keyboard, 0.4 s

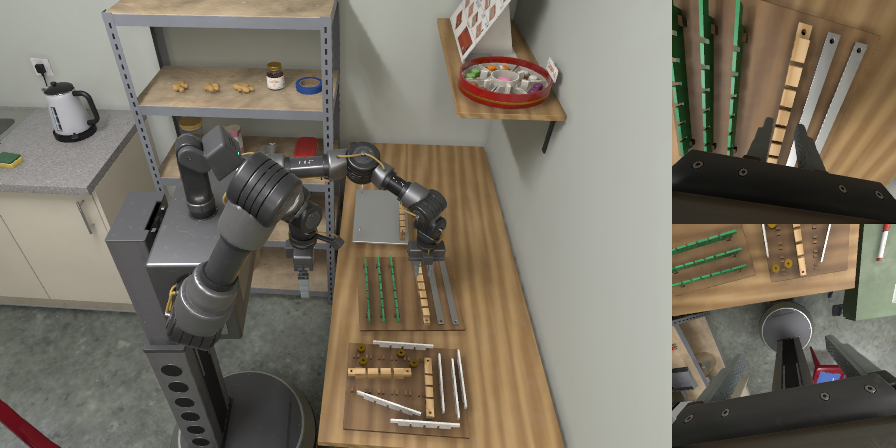R -84 936 867, 0 100 0, 0 0 -100, 110. L 274 1177 1104, 1 100 0, 100 -1 0, 30. Base. Camera 1268, -1 66 75, 100 1 0

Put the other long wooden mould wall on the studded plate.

L> d1 f9 s7
